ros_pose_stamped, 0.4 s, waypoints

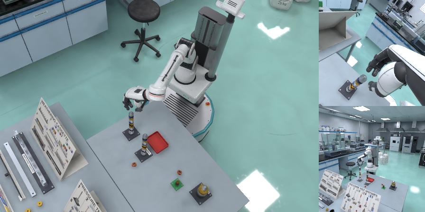R 677 3 301, 6 0 -100, -3 -100 0, 22, tips 8 46 174, 35 90 179, 8 87 176, -14 61 80, -31 59 72. Base. Camera 1403 614 1805, -47 -28 -84, -61 79 8
pose: {position: {x: 0.6767, y: 0.0030, z: 0.3014}, orientation: {x: 0.999, y: -0.016, z: 0.031, w: 0.001}}
gripper: {position: 0.0216}
thumb: {thumb_x: 0.0084, thumb_y: 0.0457, thumb_z: 0.1741}
index: {index_x: 0.0350, index_y: 0.0903, index_z: 0.1785}
middle: {middle_x: 0.0081, middle_y: 0.0869, middle_z: 0.1759}
ring: {ring_x: -0.0141, ring_y: 0.0607, ring_z: 0.0800}
little: {little_x: -0.0313, little_y: 0.0593, little_z: 0.0724}
base: {forward: 0.0000, left: 0.0000, turn_left: 0.000}

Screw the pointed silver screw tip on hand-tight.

pose: {position: {x: 0.6367, y: 0.0026, z: 0.3454}, orientation: {x: 0.992, y: -0.016, z: 0.128, w: 0.002}}
gripper: {position: 0.0490}
thumb: {thumb_x: 0.0202, thumb_y: 0.0309, thumb_z: 0.1768}
index: {index_x: 0.0340, index_y: 0.1023, index_z: 0.1785}
middle: {middle_x: 0.0091, middle_y: 0.1009, middle_z: 0.1779}
ring: {ring_x: -0.0139, ring_y: 0.0575, ring_z: 0.0891}
little: {little_x: -0.0302, little_y: 0.0563, little_z: 0.0813}
base: {forward: -0.0003, left: 0.0002, turn_left: 0.000}
